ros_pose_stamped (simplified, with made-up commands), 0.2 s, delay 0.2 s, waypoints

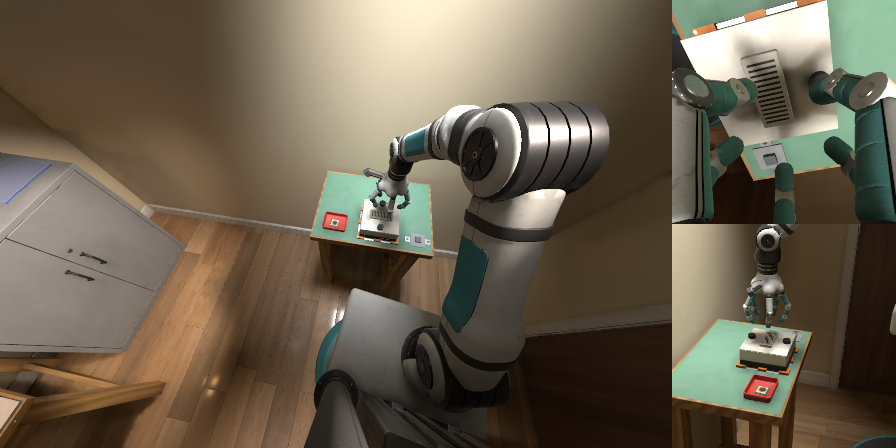R 546 180 145, 0 0 -100, 51 -86 1, 75, tips 0 -46 147, 43 -14 146, 26 36 147, -26 37 147, -43 -14 147. Camera 6 209 834, 48 16 -86, 31 -95 0
pose: {position: {x: 0.5462, y: 0.1795, z: 0.1448}, orientation: {x: 0.965, y: 0.263, z: 0.002, w: 0.002}}
gripper: {position: 0.0747}
thumb: {thumb_x: 0.0000, thumb_y: -0.0462, thumb_z: 0.1465}
index: {index_x: 0.0426, index_y: -0.0141, index_z: 0.1464}
middle: {middle_x: 0.0264, middle_y: 0.0364, middle_z: 0.1466}
ring: {ring_x: -0.0262, ring_y: 0.0366, ring_z: 0.1467}
little: {little_x: -0.0429, little_y: -0.0142, little_z: 0.1467}

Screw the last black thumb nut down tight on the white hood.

pose: {position: {x: 0.5050, y: 0.1651, z: 0.1691}, orientation: {x: 0.771, y: 0.637, z: 0.000, w: 0.000}}
gripper: {position: 0.0898}
thumb: {thumb_x: 0.0000, thumb_y: -0.0535, thumb_z: 0.1465}
index: {index_x: 0.0502, index_y: -0.0160, index_z: 0.1464}
middle: {middle_x: 0.0314, middle_y: 0.0425, middle_z: 0.1465}
ring: {ring_x: -0.0311, ring_y: 0.0426, ring_z: 0.1467}
little: {little_x: -0.0502, little_y: -0.0160, little_z: 0.1466}
